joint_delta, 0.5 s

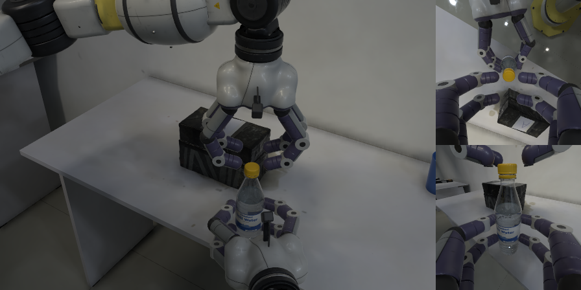R joints 23 11 -19 115 -125 63 -115, 749 9 78, 50 83 -26, 86 -51 0, 50, tips 29 -38 234, 29 38 234, -29 39 234, -29 -39 234. L joints 104 12 -85 71 -80 101 -160, 771 34 211, 0 0 -100, -75 66 0, 41, tips 29 34 211, 29 -33 211, -29 -33 210, -29 33 210. Torso joints 440. Camera 271 -517 766, 49 66 -57, 80 -60 0

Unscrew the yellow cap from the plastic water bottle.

R500500500500500500500485t500518495i500473491m500471490r500528491 L499500500501499499500485t500493501i500509501m500509501r500491501
